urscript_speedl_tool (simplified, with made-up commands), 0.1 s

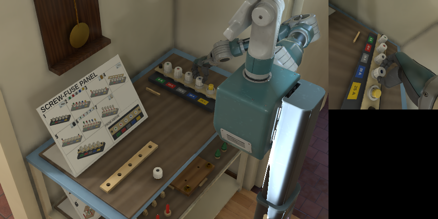R 160 1208 1537, 0 100 0, -60 0 80, 27, tips 15 27 124, 23 70 125, 6 68 124, -10 42 56, -22 42 51. Base. Camera 1309, 0 67 74, 100 0 0

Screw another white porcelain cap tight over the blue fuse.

speedl(in_tool([-0.004, 0.002, 0.002, -0.02, -0.01, 2.04]), a=5)
rq_move(222)
set_thumb([0.000, 0.000, 0.000])
set_index([0.000, 0.000, 0.000])
set_middle([0.000, 0.000, 0.000])
set_ring([0.000, 0.000, 0.000])
set_little([0.000, 0.000, 0.000])
set_base([0.000, 0.000, 0.00])
